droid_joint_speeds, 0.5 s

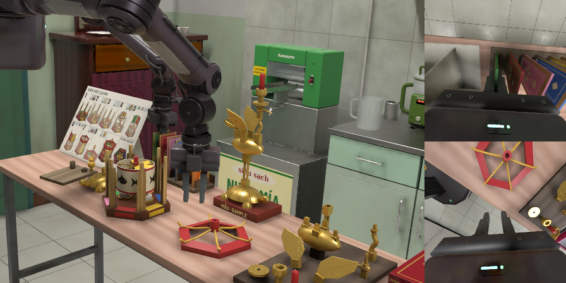R joints 90 50 -123 95 -57 -3 66, 460 -280 932, 0 0 -100, 93 -37 0, 26. L joints 80 43 -124 62 -51 11 -37, 526 391 871, -1 2 -100, 46 -89 -2, 4. Torso joints 882. Base. Camera 129 -1418 1392, 30 92 -26, 95 -30 4

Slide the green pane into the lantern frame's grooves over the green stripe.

[0.00, 0.00, 0.00, 0.00, 0.00, 0.00, 0.00, 0.76, 0.10, 0.03, -0.07, 0.10, -0.01, 0.01, 0.05, 1.00, 0.001, 0.000, 0.000, 0.000]
